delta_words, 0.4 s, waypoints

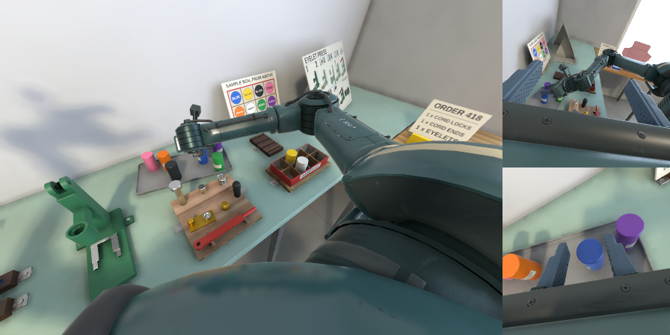R -187 372 495, -22 63 74, 96 0 28, 47. L -399 37 210, 82 7 57, 58 -7 -82, 110. Base. Head -36 45. Camera 467, 0 70 71, 100 0 0

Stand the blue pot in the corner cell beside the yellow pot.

R right 1 down 27 away 1 tipaway 0 L right 0 B500500500
